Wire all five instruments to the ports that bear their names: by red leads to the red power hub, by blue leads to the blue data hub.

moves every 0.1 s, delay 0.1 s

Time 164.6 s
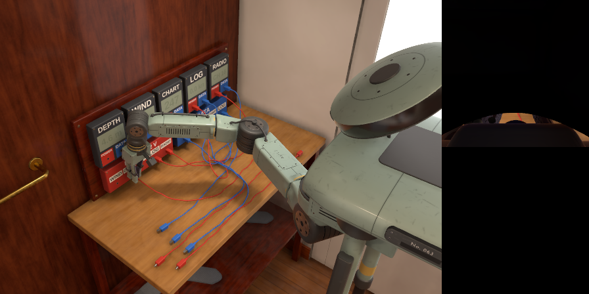C537 R419741524483598513562500578014e519690513

hold
hold
R500500500500500500510
R500500500500500500506
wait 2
R501494499501499501500
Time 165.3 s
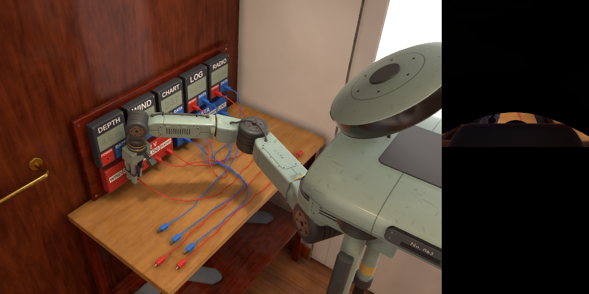C537 R419741524483598513562500578020e519690513

R503484497501499502500
R511481491501498502500
R523488482500497500500
R529496478500490500500e528496511
R527499478500481500500
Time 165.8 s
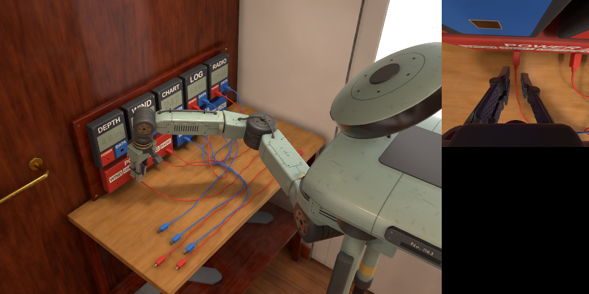C537 R427735518479597513556500583020e529687517

R524500478500474500500
R521501478499471499500
R520502477500471499500e520507506
R518502476500471500500e516504504
R516502475500471500500
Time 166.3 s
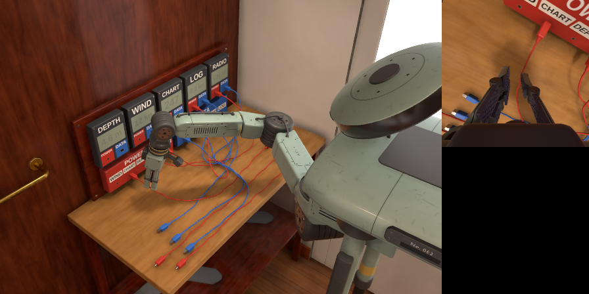C537 R438735506475597503509499600020e541690520

R515503475499472499500
R514503474499472499500
R513502473500472500500
R511503473500473500500e502505501
R511503472500473500500e500503500
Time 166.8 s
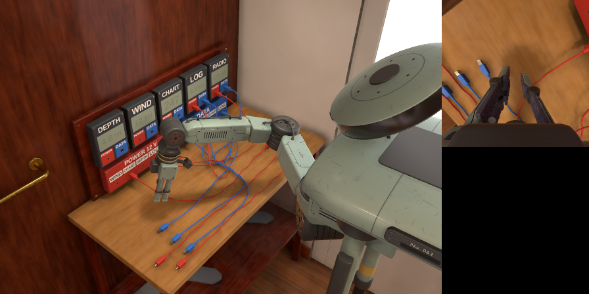C537 R445737492477597490459499591020e545695521

R511505472500473500500
R511506473500476500500
R509508477499483500500
R507511482499492499500
R504510490500498499500
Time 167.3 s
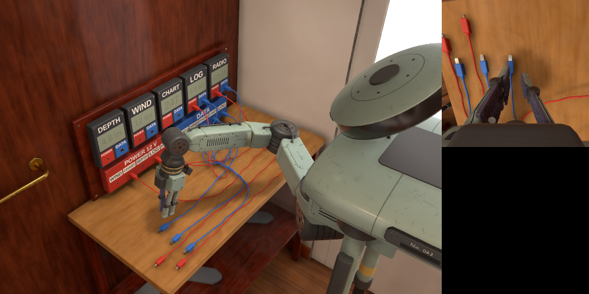C537 R450740479482597483429499571020e544699521

R501505495
R500501499
hold
hold
hold
R500508500500499500500
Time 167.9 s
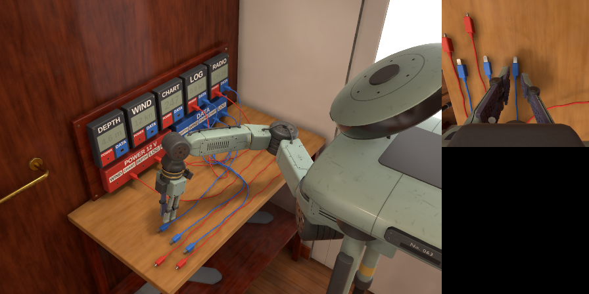C537 R451742478482597483429500571020e544699521

R500517500e502506500
R500520500500499500500
R499517500500499500500
R500515500
R500511500
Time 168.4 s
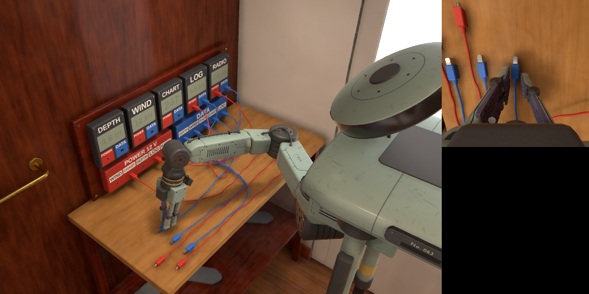C537 R451751478483597483428500569020e544704521

R500506500
hold
hold
R500502500500500500480
hold
hold
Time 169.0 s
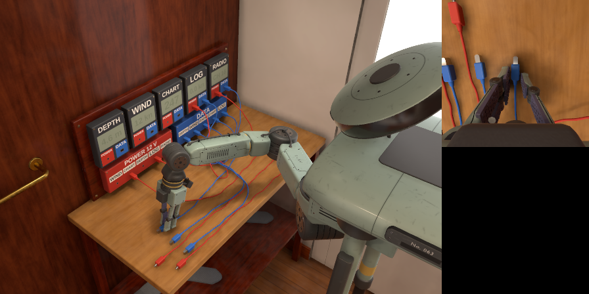C537 R451752478483597483428500569016e545704521

hold
hold
hold
hold
hold
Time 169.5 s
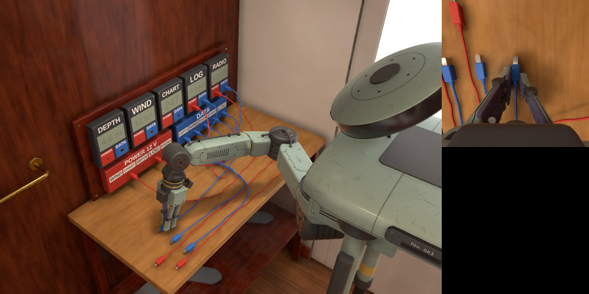C537 R451752478483597483428500569014e545704521

R499495502
R500484504
R502475512503502501500
R504471524509506501500e507472502
R505474533516511501500e507464501
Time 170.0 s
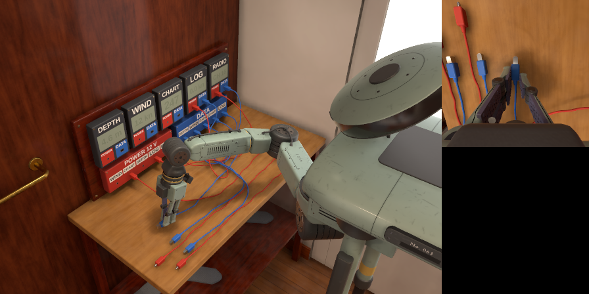C537 R451744481482597486430497571014e546698522

R505480537521514501500e505463499
R505484539524516501500
R506485540525517501500
R506486540526517501500
R505486540526517501500
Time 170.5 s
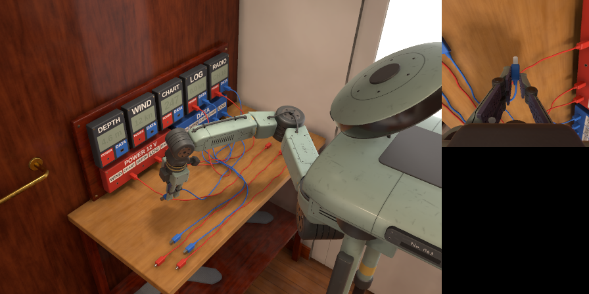C537 R454734501482594530451465580014e547680520

R505486539525517501500e489472492
R506486538525517501500e486475491
R506485539526517501500e483479491
R506486538525516501500e480485491
R506486538525516501500e479489491
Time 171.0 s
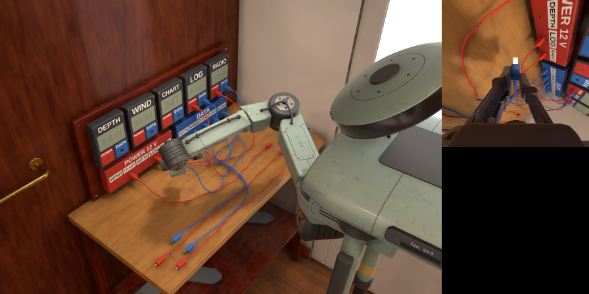C537 R457727522497569572476429566014e539669515

R506485538525517501500e477494492
R506485537525517502500e476498492
R506486537525516501500
R506487537525516501500e473501490
R507489537524517501500e468494484
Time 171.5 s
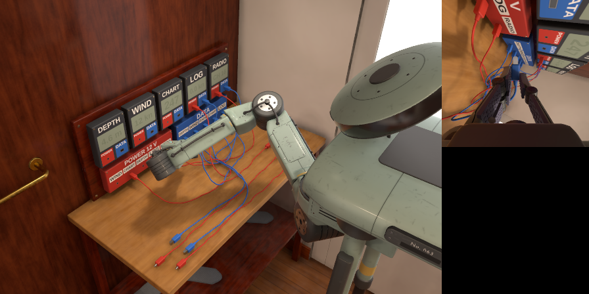C537 R460719543521531593493406532014e526667511

R507488538523515501500e469494483
R507489540519512501500e477502489
R506495538512508501500e488509497
R504502532505504500500e495510501
R499505525
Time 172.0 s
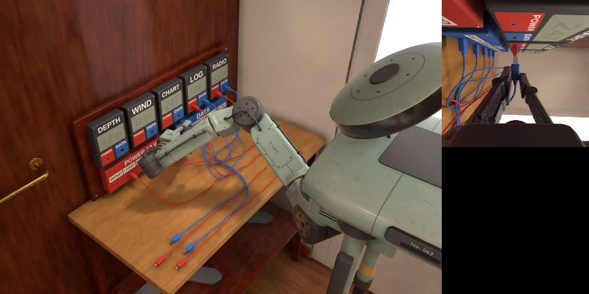C537 R464714563542500591500400500014e516668506

R495504517
R494503509
R496502503
hold
hold
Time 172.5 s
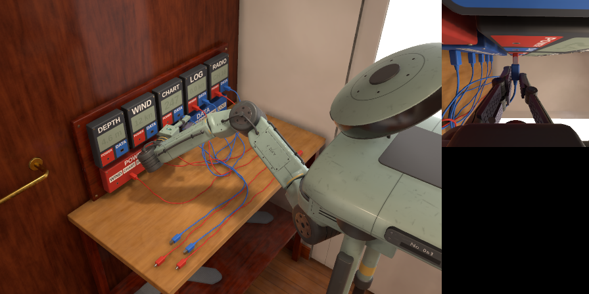C537 R462715569542500591499400500014e515671506

R500500501
R498500502
R497500503
R496500504
R496500504
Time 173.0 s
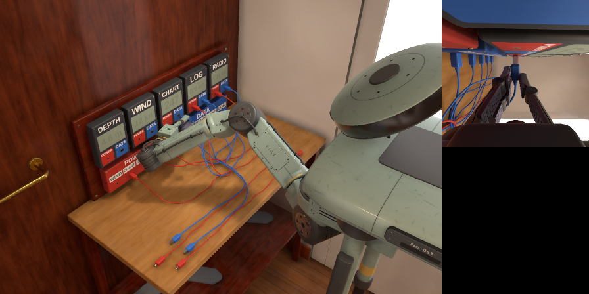C537 R461715570542500591499400501014e514672506

R496500503
R496501503
R497500503
R497501503500499499500
R496501503
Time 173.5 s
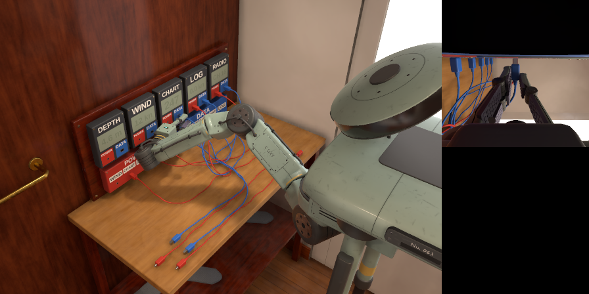C537 R459715571542500591499400500014e513673506

R495501504
R495501504
R495501504
R494501505
R493501506
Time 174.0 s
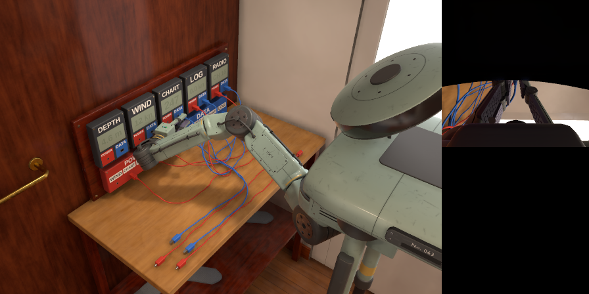C537 R458715572542500591498400500014e512674505

R493501506
R493501506
R491501507
R490501509
R499502501500498500500
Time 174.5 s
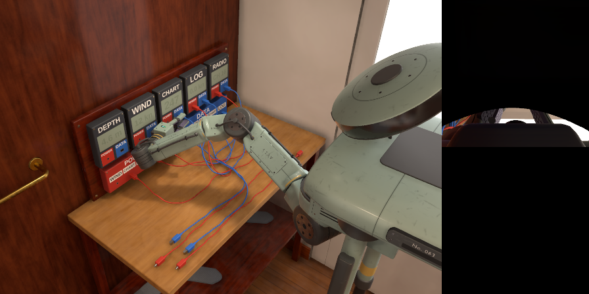C537 R457715573544500590498400501014e510676505

hold
hold
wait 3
R500501500500500500500
hold
hold
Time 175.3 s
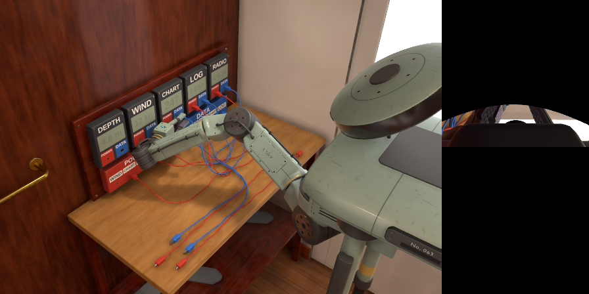C537 R457715573543499590498400500014e511675505

hold
R500500500
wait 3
R500500500500500500510
R500500500500500500506
hold
hold
R499500498
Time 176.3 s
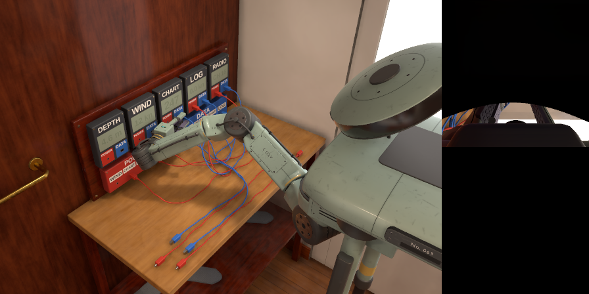C537 R457715573543499590498400500020e511675505

R495499489499498500500
R492495480
R499482476
R508474474498498500500
R511482465491494500500e522465499
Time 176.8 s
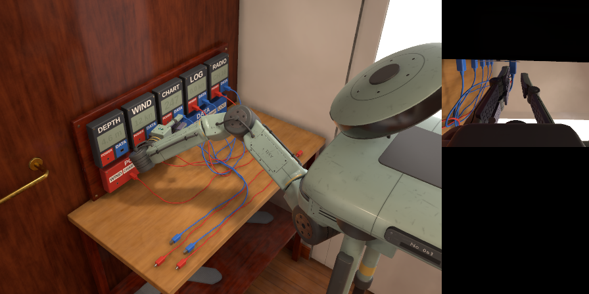C537 R456710565541500591498400501020e514669505

R509496453485490499500
R506508447480487498500
R505514448477486497500
R504515448476485497500e527483503
R503517447475484498500e528496509
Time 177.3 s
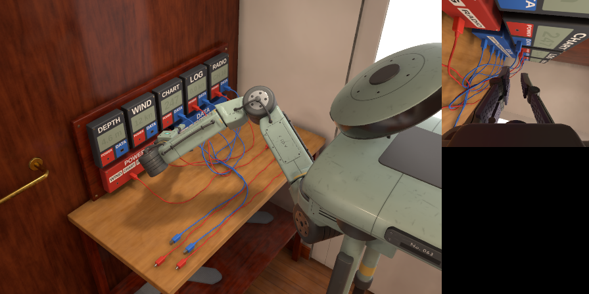C537 R460711540521529593492405531020e528655506

R503516448476484498500e527508515
R504517448476484498500
R504516448476484498500
R503516446475484497500
R503516447475484497500
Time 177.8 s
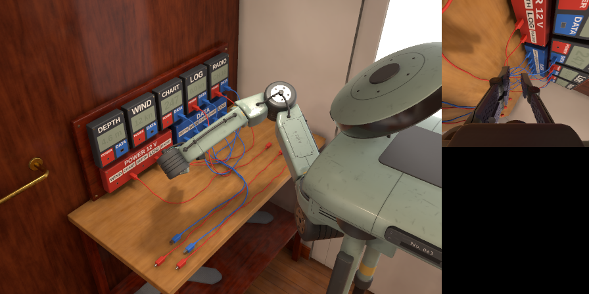C537 R462719512496566575474426563020e540660512

R503517446475484498500e515518511
R504517445475484498500e512521511
R504516445475483497500e509526511
R504515446475483497500e506530511
R504515446475484498500
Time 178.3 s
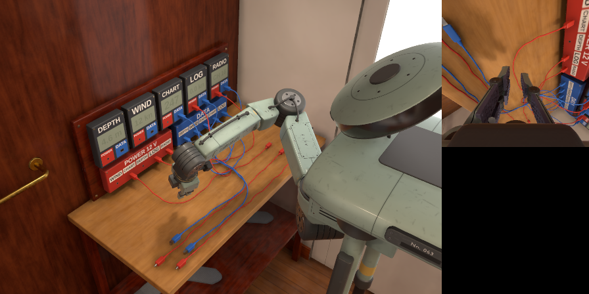C537 R464727483483591537450459576020e546672517

R504515445475484498500
R504515446476484498500
R504514449478485498500
R504514452480487498500e491532502
R504513459486491499500
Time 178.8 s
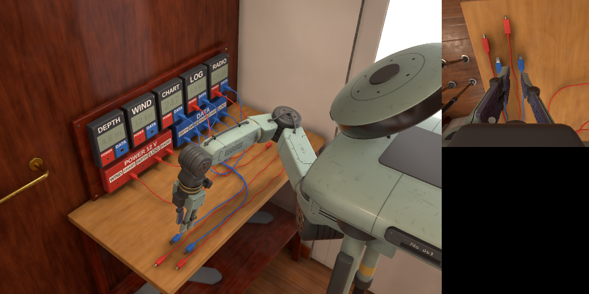C537 R467735456482598493428492569020e543690521

R503513467492495499500
R502514478
R501513485
R501508493
hold
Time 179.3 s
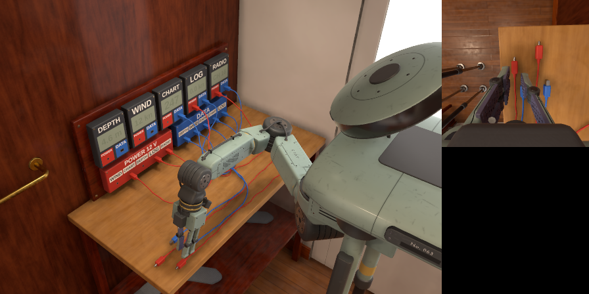C537 R468742442485597482424500565020e537695520

hold
hold
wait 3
R500499500
hold
hold
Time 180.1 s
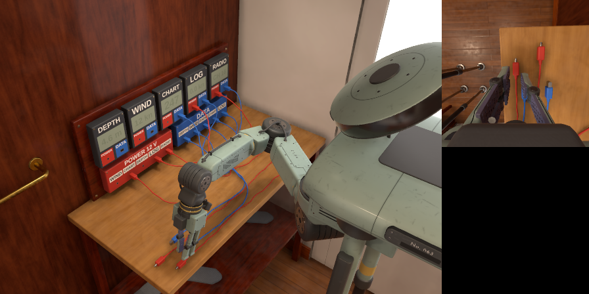C537 R468742442484597482424500565020e538695520

R499502500
R499509500500499500500
R499516500500498500500
R499519500
R499517500e502507500
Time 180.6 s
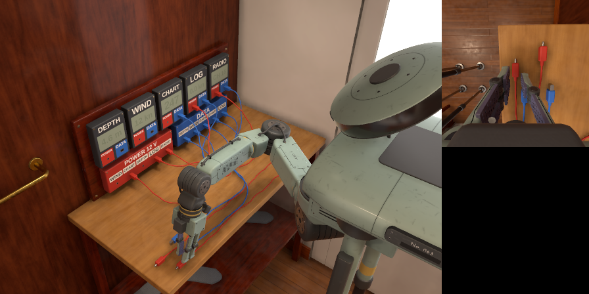C537 R467747442485597481423500563020e537698520

R499514500e502505500
R500511500e502504500
R500506500
hold
R500501500500499500500
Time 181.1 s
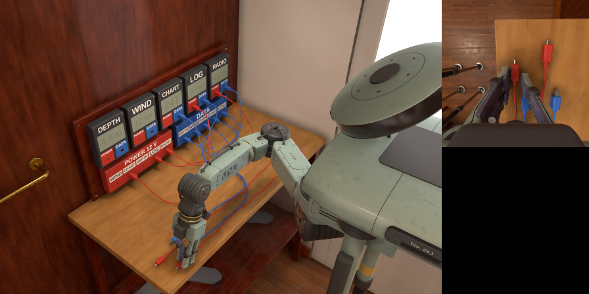C537 R467752442485597481423500563020e538700520

hold
hold
R500501500500500500480
hold
hold
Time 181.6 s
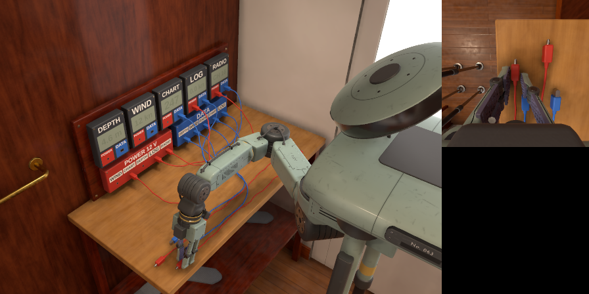C537 R467752442485597481422500563015e538700520

R500501500
hold
hold
R500499501
R499490502
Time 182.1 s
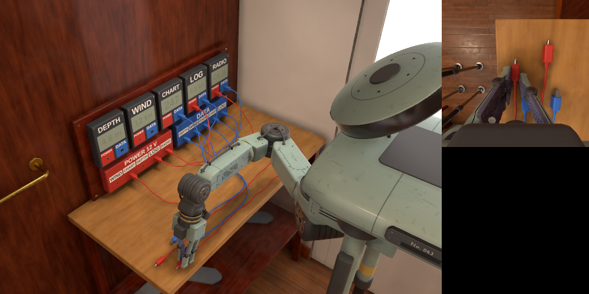C537 R467752442485597481422500563014e538700520

R497479506500501500500
R493473517500505500500
R489472529500510500500
R486473538500517500500e518484504
R484475543500524500500e516482502
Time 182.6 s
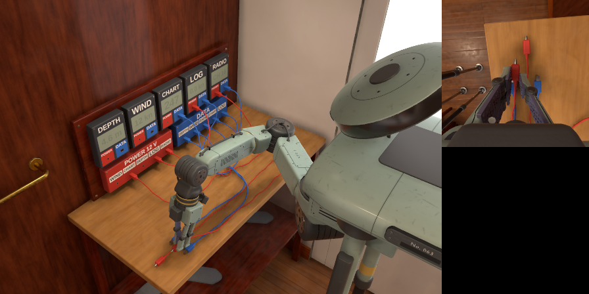C537 R463738454482597483432500573014e543694521

R483475545500527500500e514481501
R483475545500527500500e511481500
R484476544501526500500e507481499
R483476545501527500500e504482498
R482479547501527500500e502483498
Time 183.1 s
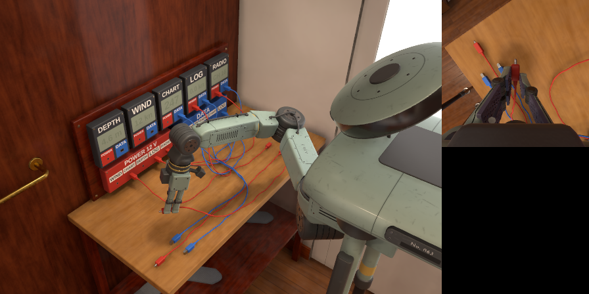C537 R453724480477597495480501598014e548684521

R481485549501527500500e500487498
R481496549501527501500e497491498
R482506548500527501500e495495498
R482516547501527500500
R483524545501527500500
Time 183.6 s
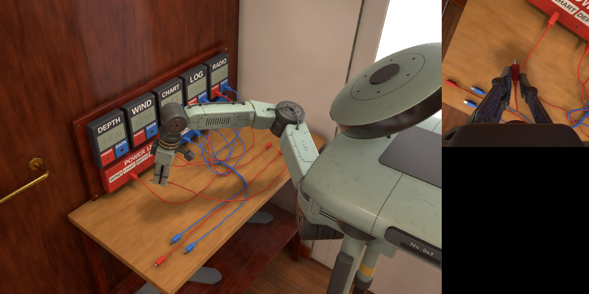C537 R444724504477597505525501597014e545680520

R484529542501526501500
R485529540501525501500e486508499
R486527538501519500500e487509499
R488523534500512500500e488510499
R490519529500506501500
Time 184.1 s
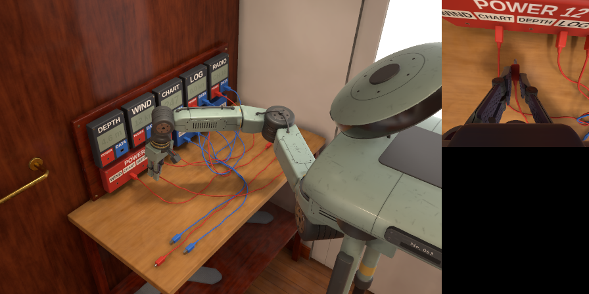C537 R437738525481597514560500580014e538685519

R491512524
R490506517501500500500
R490503512
hold
hold
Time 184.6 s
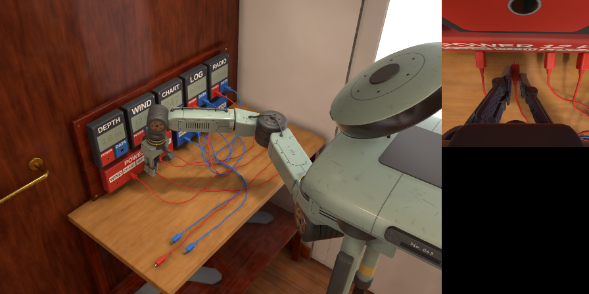C537 R432741533481597515561500579014e534688518

R500500500
hold
hold
R498500501
R496499502
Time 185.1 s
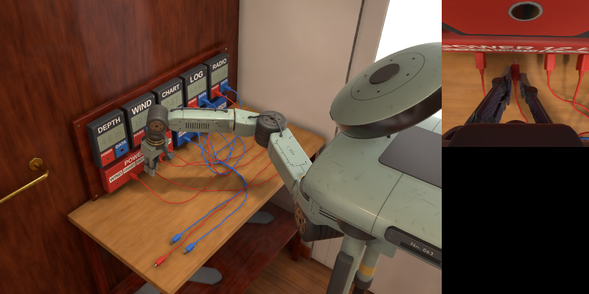C537 R432741534481597515561500579014e534688518

R495500503
R496500503
R496500502
R496500503
R496500503
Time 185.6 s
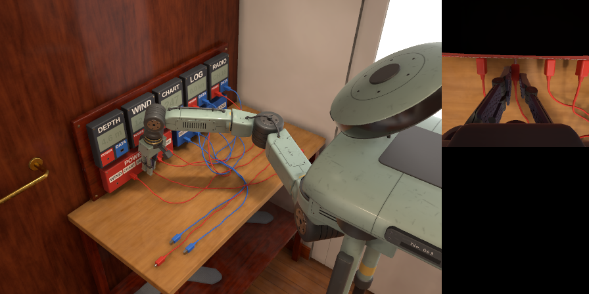C537 R430741535481597515561500579014e531689518

R496500503
R496500503
R495500503
R494500504
R493500505
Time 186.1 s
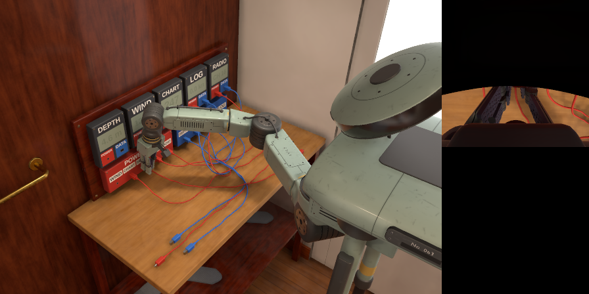C537 R428741536482597514561500579014e529689517

R494500505
R493500505
R492500506e496497498
R499501500500500500500e501500500
R499501500501500502500
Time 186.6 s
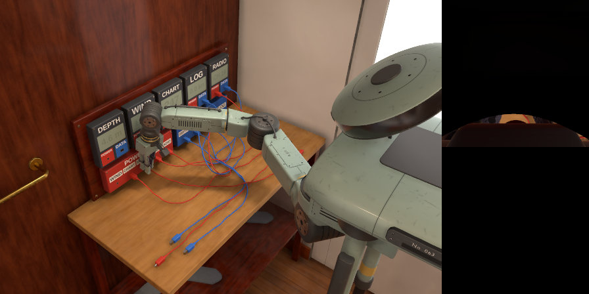C537 R428741536483598513562500579014e528689516

hold
R499500501
hold
hold
R500500500500500500500
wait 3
R500500500500500500510
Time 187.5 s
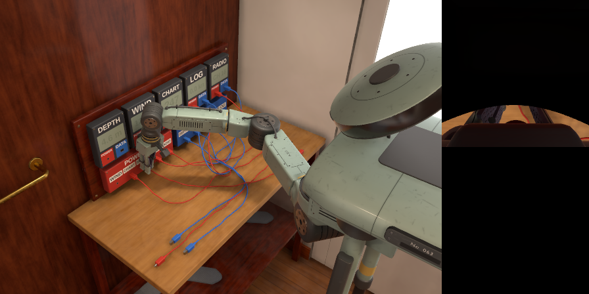C537 R428741536482597514562500579014e529689517

R500500500500500500506
hold
hold
hold
R501493499501499501500
R503482497
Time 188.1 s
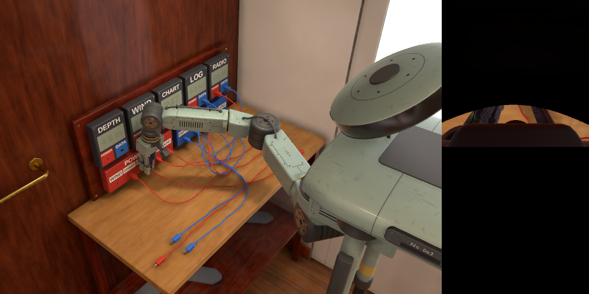C537 R428740536481597514561500579020e529689517

R509474490
R514473481500498500500
R516479468500491500500e519488504
R515490457500483500500e519494505
R513500449500476500500e515500504
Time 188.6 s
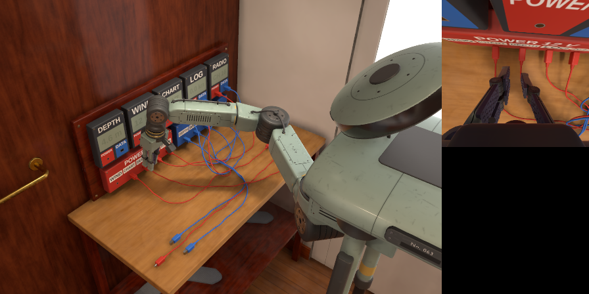C537 R435729523479597513551500586020e537683519

R511505448499472499500e512506504
R510506447499470499500e508508503
R510506448499470500500e504509502
R510506448499470500500e502509502
R511506448499470499500e498509501
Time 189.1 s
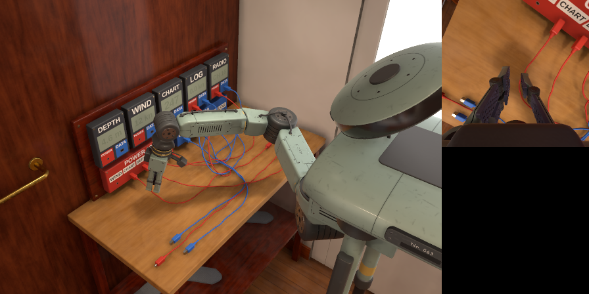C537 R441732496475597500501500600020e542687520

R511506447500470499500e495508500
R510506448500471500500e492508499
R510506449499471500500e488509498
R510506448499471500500e485509497
R510506450499472500500e483508496
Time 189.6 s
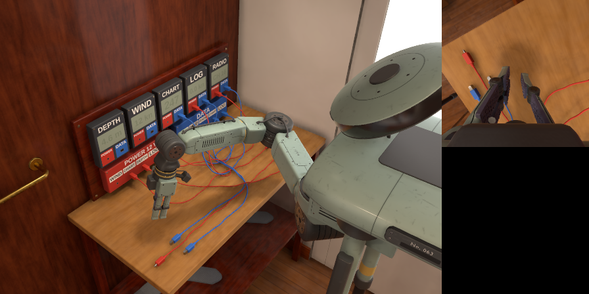C537 R446735468479597488449499586020e537691519

R510506453499473500500e482506495
R509506458499478499500
R508508464500486500500
R506509473500493500500
R504511481
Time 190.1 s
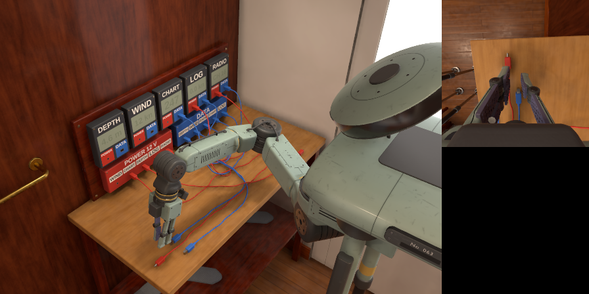C537 R451739447484597482424499564020e528694517

R502509489
hold
hold
R500501501
R500509501500498500500
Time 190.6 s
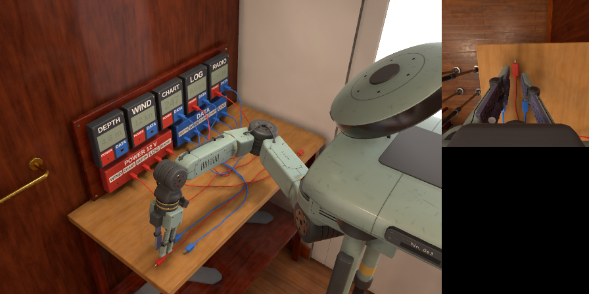C537 R451741445484597481423500564020e527695517

R500516500
R499519500500498500500
R500518500
R500515500e502505500
R500511500
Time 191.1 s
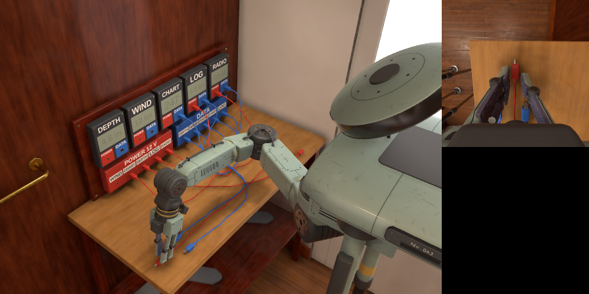C537 R451750445485597481422500562020e527700517

R500505500
hold
R500501500
hold
R500501500500500500480
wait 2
